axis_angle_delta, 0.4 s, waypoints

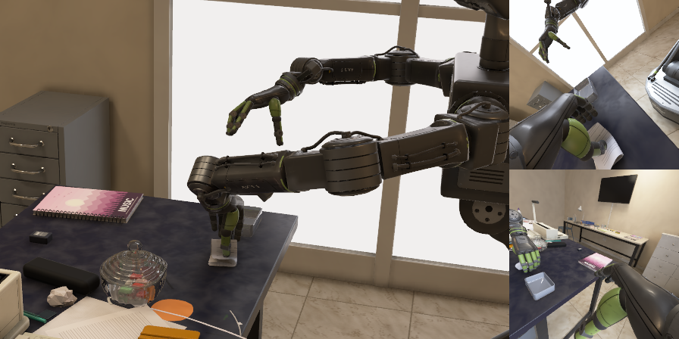R 531 -120 138, 0 55 -83, 88 40 27, 96, tips 15 -12 123, 21 106 124, 4 106 125, -13 107 122, -28 104 102. L 497 239 25, 0 -10 -100, 0 100 -10, 47, tips 15 -16 124, 21 -78 125, 4 -78 126, -13 -79 122, -27 -80 110. Camera 130 1742 756, 20 -92 -35, -97 -23 4

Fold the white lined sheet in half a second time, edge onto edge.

right position: 0.0 0.0 0.0
left position: -0.1 0.0 0.2; rotation: 0.61 -0.75 -0.25 0.1; gripper: 4.7; thumb: 0.0 0.1 0.0; index: 0.0 0.0 0.0; middle: 0.0 0.0 0.0; ring: 0.0 0.1 0.0; little: 0.0 0.0 0.0
